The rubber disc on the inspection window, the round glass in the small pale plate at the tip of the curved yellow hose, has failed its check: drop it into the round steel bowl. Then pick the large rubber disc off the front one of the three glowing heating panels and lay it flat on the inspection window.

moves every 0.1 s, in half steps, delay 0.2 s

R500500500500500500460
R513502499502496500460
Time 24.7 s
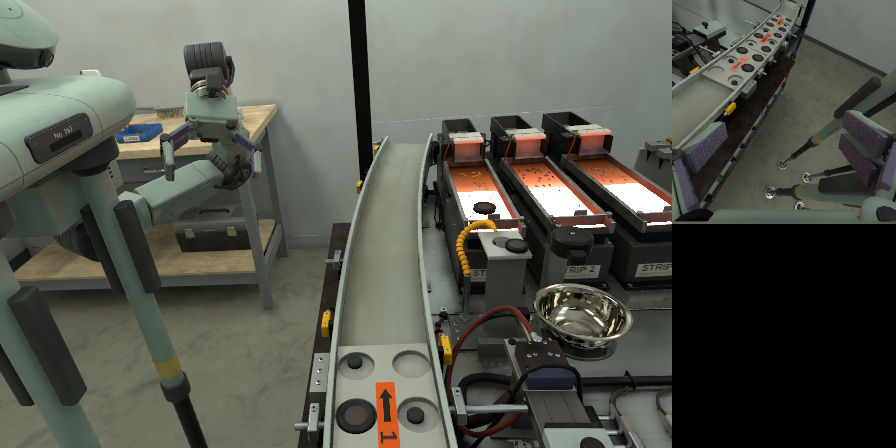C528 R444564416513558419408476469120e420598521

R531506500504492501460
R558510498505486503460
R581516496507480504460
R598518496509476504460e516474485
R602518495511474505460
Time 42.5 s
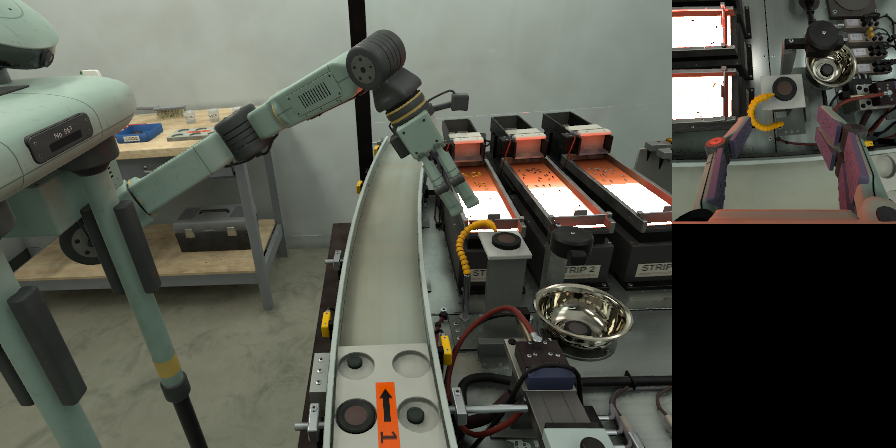C528 R540581417550586486483493402074e444565477

hold
hold
hold
hold
hold
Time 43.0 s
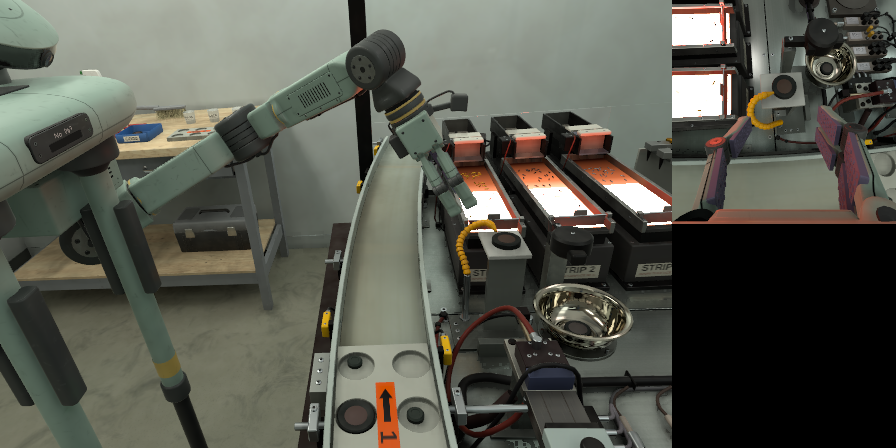C528 R540581417549586486483493402074e444565476

hold
hold
hold
hold
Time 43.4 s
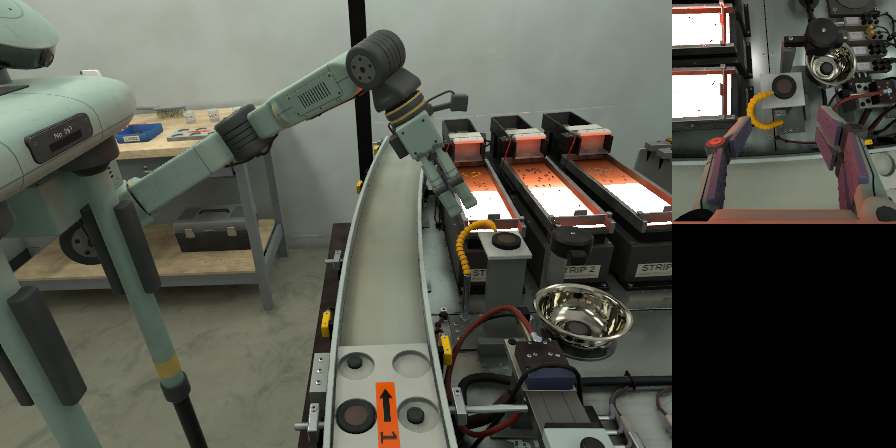C528 R540581417549586486483493402074e445565476

hold
hold
hold
hold
hold
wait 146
done
